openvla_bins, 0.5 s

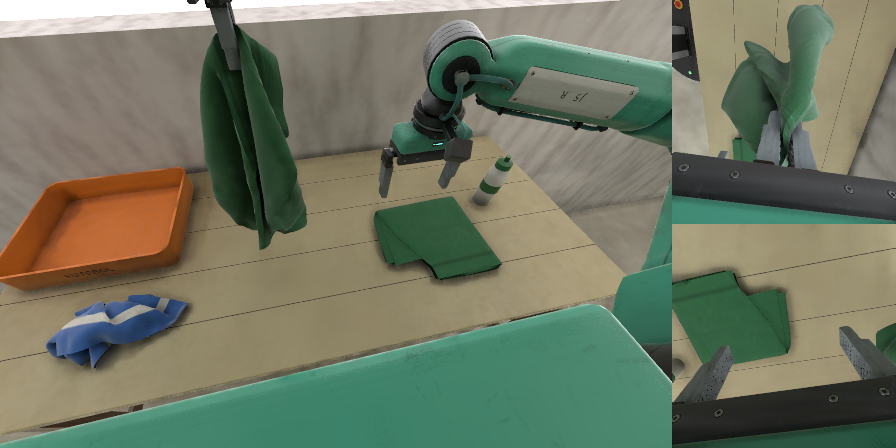R 147 -73 481, 0 62 79, -98 16 -13, 110. L -150 -248 381, 1 62 79, -12 -78 61, 8. Base. Head -12 52. Camera 659, 0 -61 -79

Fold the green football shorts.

128 128 128 128 128 128 255 128 128 128 128 128 128 19 128 128 128 128 128
